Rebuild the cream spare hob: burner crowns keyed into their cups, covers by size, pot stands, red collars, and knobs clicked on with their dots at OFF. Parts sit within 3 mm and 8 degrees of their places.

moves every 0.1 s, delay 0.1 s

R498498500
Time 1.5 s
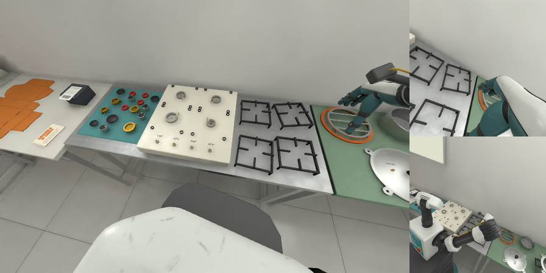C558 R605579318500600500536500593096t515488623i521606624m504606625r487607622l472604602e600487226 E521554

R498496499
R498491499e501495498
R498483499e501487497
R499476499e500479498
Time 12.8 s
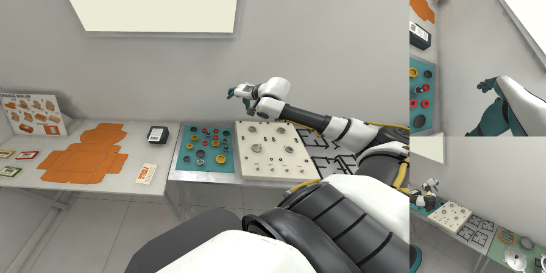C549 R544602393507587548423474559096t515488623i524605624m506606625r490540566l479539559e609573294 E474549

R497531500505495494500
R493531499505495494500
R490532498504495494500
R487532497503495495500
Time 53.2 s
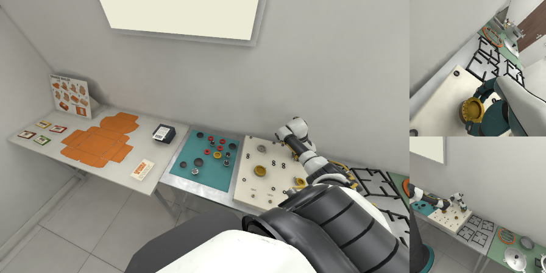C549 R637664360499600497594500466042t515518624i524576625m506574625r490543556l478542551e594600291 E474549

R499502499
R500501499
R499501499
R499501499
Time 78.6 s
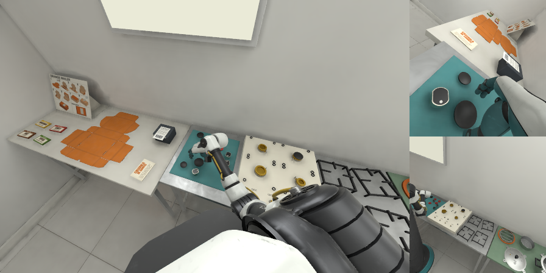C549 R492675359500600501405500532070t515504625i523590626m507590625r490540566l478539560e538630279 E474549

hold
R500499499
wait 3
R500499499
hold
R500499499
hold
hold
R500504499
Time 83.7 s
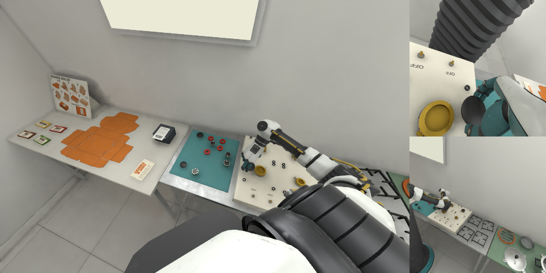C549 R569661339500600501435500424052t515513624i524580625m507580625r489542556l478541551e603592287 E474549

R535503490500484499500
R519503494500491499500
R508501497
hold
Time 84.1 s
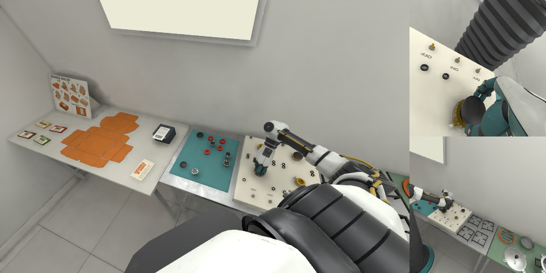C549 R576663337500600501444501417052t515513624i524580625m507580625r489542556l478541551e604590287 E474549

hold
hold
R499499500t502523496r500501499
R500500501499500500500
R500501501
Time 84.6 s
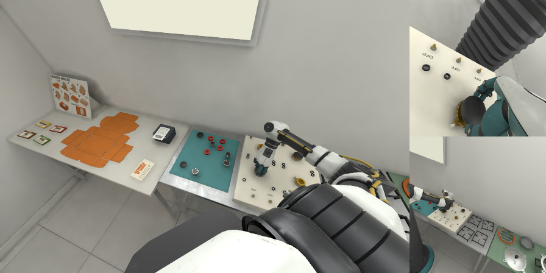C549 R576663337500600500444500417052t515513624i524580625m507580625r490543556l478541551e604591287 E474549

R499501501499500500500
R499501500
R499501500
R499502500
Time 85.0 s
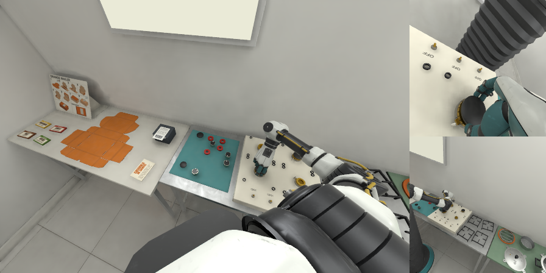C549 R577664337500600499444500417052t515513624i524581625m507580625r490543556l478541551e602593287 E474549

R499502500
R499502500
R499502499
R499501499
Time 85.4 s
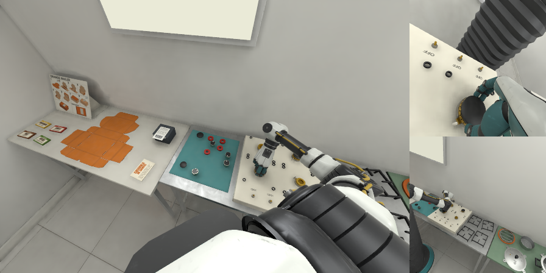C549 R577666338500600499444500417052t515513624i524581625m507580625r490543556l478541551e601595287 E474549

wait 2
Rt501512499i499494499m500494499
Rt501500500i500499500m500499500
Rt500498500i500502500m500502500
Rt500496500i500504500m500504500
Rt500494500i500508500m500508500r500499502l500499502
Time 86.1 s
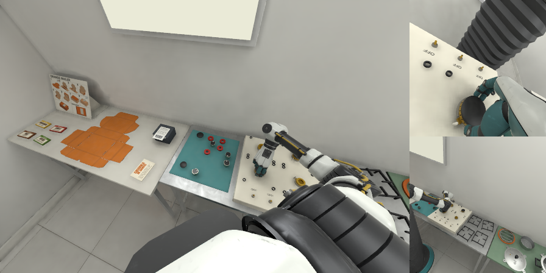C549 R577666338500600499444500417057t515510624i524583625m506582625r490543556l478541551e601595287 E474549

R499497500t500494500i500506500r501497503l501497503
R499495500t500497500m500504500r500499505l501498505
R498492500500501500500r500499503
R496488503500504500500r500501505
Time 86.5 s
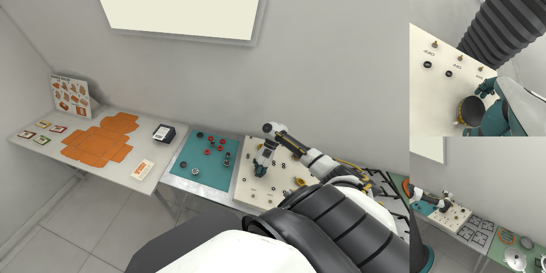C549 R576665338500600499444499417068t515505624i524588625m507589625r490541561l479539556e602594287 E474549

R492484509500509500500r500499505l500500502
R485483519500518500500
R479484527500527500500r500499503l500500502
R474488533500533500500
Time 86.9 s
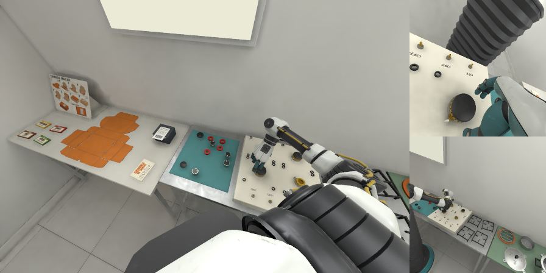C549 R572660344500600499428500431068t515505624i524588625m507589625r490540565l478539558e602591290 E474549

R471491535500536500500l501500502
R469494538500539500500
R468496540501541500500
R468497541501542500500
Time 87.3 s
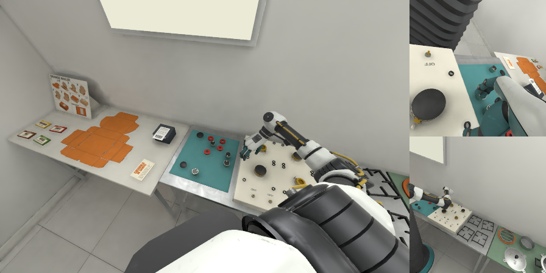C549 R559658360500600498402500482068t515505624i524588625m507589625r490540566l479539559e598595292 E474549

R468497541501542500500
R467498541501542500500
R467499541502541500500
R467500542501542500500
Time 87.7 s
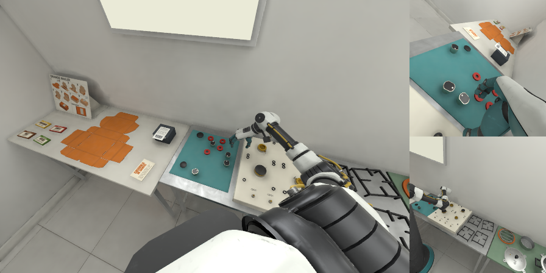C549 R547658376499600499407500536068t515505624i524588625m507589625r490540566l479539559e590603293 E474549

R467500542501542499500
R468501541501541499500
R469502539501540499500
R470503538501539499500
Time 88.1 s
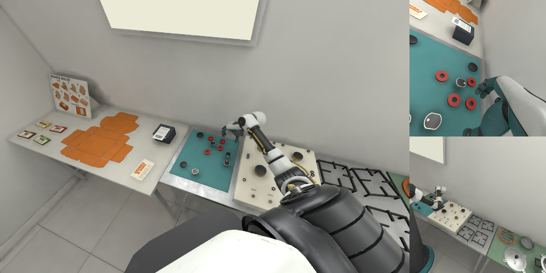C549 R536659392499600498438500579068t515505624i524588625m507589625r490540566l479539559e571615296 E474549

R470503537501539499500
R473502532501534499500
R478502525501527499500
R487501516501517498500
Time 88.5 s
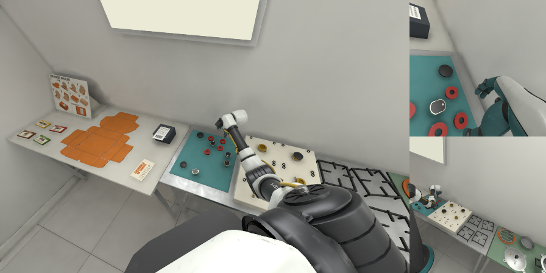C549 R527660403498600499472500596068t515505624i524588625m507589625r490540566l479539559e549618302 E474549

R493500507501509498500
hold
R499498499
hold
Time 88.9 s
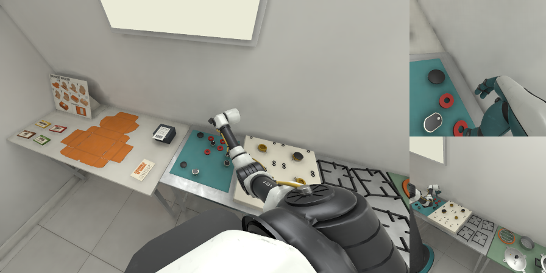C549 R526660405499600500480500598068t515505624i524588625m507589625r490540566l479539559e544617303 E474549

hold
B503503500
B511510500
B521521499
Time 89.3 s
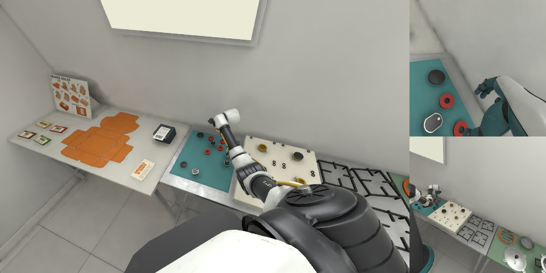C549 R525660405499600500480500598068t515505624i524588625m507589625r490540566l479539559e542617304 E474549

B531530499
B537537499
B539538499
B537537499
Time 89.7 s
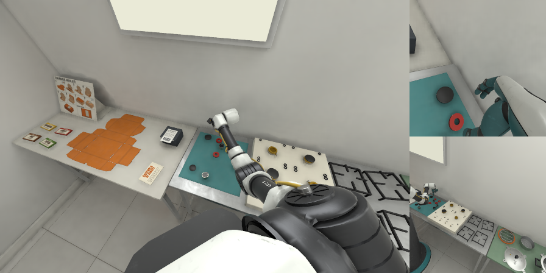C549 R525660405500600500480500598068t515505624i524588625m507589625r490540566l479539559e547617302 E474549

B531530499
B521521500
B510509500
hold
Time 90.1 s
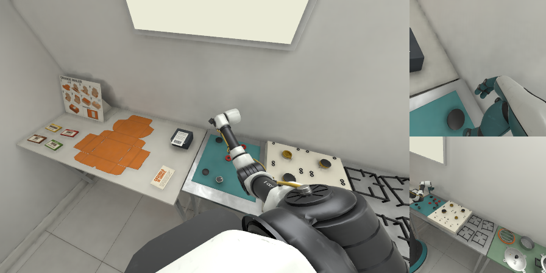C549 R528660404500600500480500598068t515505624i524588625m507589625r490540566l479539559e548618301 E474549

hold
hold
hold
hold
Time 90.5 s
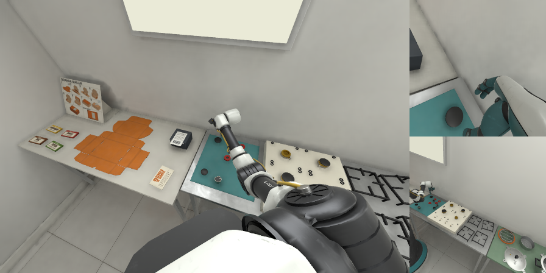C549 R525660405499600500480500598068t515505624i524588625m507589625r490540566l479539559e543617303 E474549

hold
hold
hold
hold
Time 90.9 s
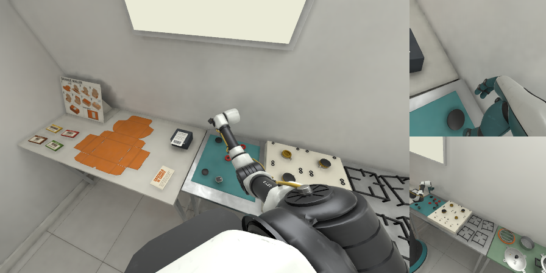C549 R526660405500600500480500598068t515505624i524588625m507589625r490540566l479539559e544617303 E474549

hold
R499500499t500503500i500497500m500496500
R498503499t500506500i499497500m500497500r500500499
R499509498t500503500m500497500r499500500
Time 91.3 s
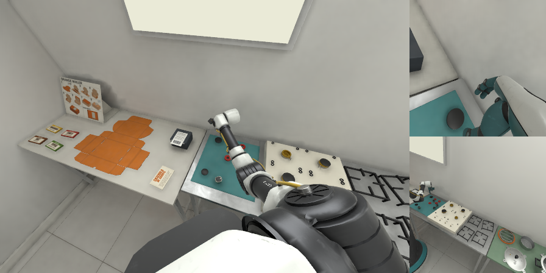C549 R525661405500600500480500598063t515507624i524586625m507586625r490540566l479539559e544617303 E474549

R499516498t500508500i499496500m500496500r500500499l500500499
R500522497t500499500i500499500m500499500r500500501l500500501
R499525498500500499500r501500500l500500501
R499523498l500500501
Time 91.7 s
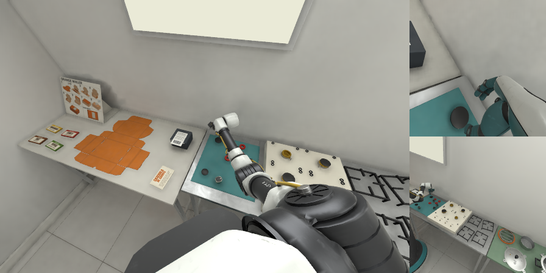C549 R525669405500600500480500598059t515510624i523584625m506584625r490540566l479539560e542618302 E474549

R499518499m500501500
R499511498r499500500
R499505498
hold
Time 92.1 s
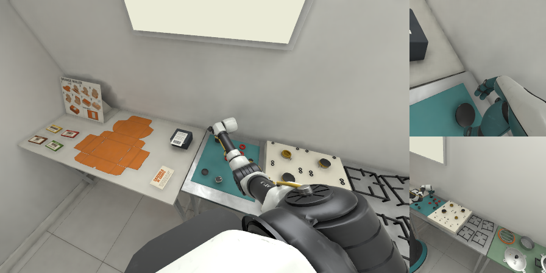C549 R525675405500600500480500598061t515509624i523585625m507585625r490540566l479539560e541618302 E474549

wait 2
R500498499
hold
R500500499
R500505498
R500510497
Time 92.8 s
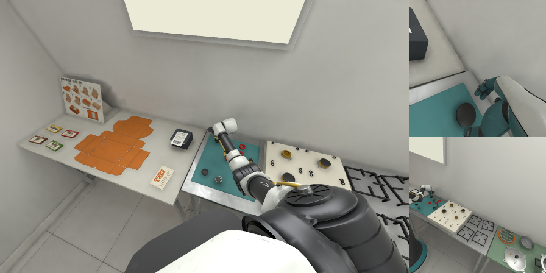C549 R525676405501600500480500598061t515509624i523585625m507585625r490540566l479539560e541618302 E474549

R500513496
R500513497501501500500
R500512498
R500509498
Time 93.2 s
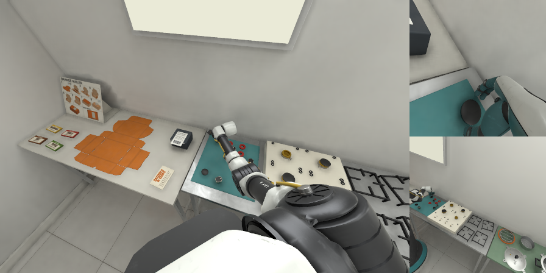C549 R526682404500600500481500598061t515509624i523585625m507585625r490540566l479539560e540618302 E474549

R500506499
R499503499
hold
hold
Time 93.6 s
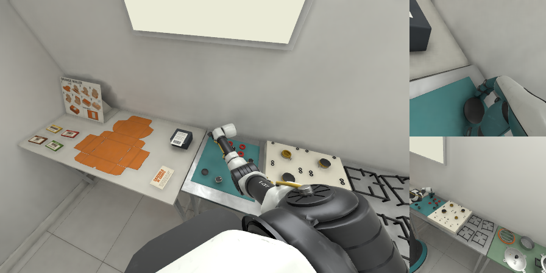C549 R525684404500600500481500598061t515508624i523585625m506585625r490540566l479539560e539618303 E474549

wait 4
R499497498
hold
hold
hold
R500499499
R500500499
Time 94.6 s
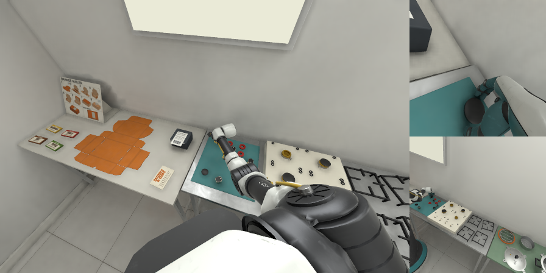C549 R525684404500600500481500598061t515508624i523585625m506585625r490540566l479539560e539618302 E474549

hold
hold
R499498499t500505500i500495500m500495500
R499497499
Rt500505500i500495500
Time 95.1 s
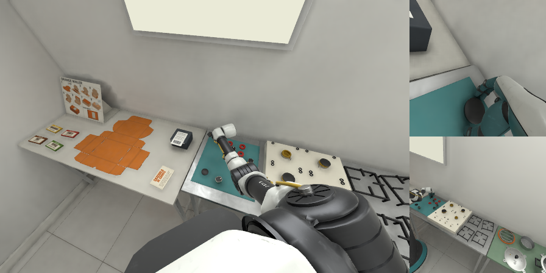C549 R525684404500600500481500598055t515511624i523581625m506581625r490540566l479539560e539618303 E474549

Rt500505500i500495500m500495500
Rt500504500i500495500m500495500
Rt500504500i500495500m500495500
Rt499500500i500499500m500499500
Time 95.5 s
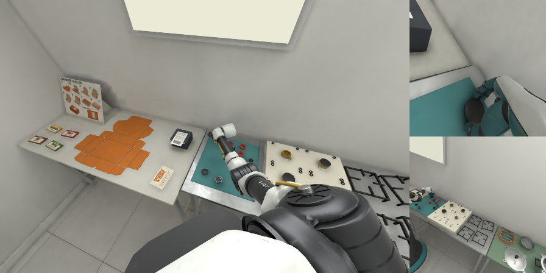C549 R525684404500600500481500598047t515514624i524576626m506577626r490540566l479539560e539618303 E474549

Rt500508499i500497499m500497499r500500499l500500499
R500498498t501517498i499493499m500493498r500500497l501500497
Rt502523496i499490498m500490497
R500496499t502521496r500500497
R500495499t501522495i499488498m499488497r500500497l501500497
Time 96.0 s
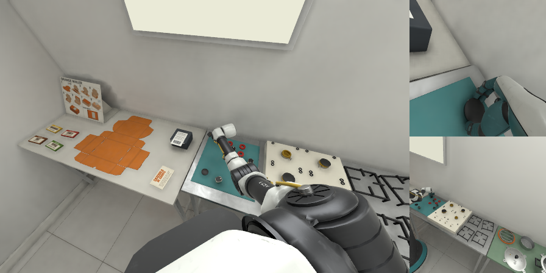C549 R525684404500600500481500598044t515517624i524576625m507577625r490540563l479539557e539618302 E474549

R501493499
R504491497500502500500r500500497
R513486493500508500500r500501497l500500498
R524480489500515500500
